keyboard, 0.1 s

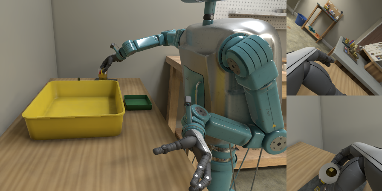R -230 296 1305, -59 78 -20, -32 0 95, 53, tips 15 12 124, 21 80 125, 4 80 126. L 85 312 420, -78 13 -61, -62 -17 76, 96, tips 15 12 123, 21 -106 124, 4 -106 125. Base. Camera 390, 1 33 95, 100 -4 0

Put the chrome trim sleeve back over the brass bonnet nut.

R> f5 x15
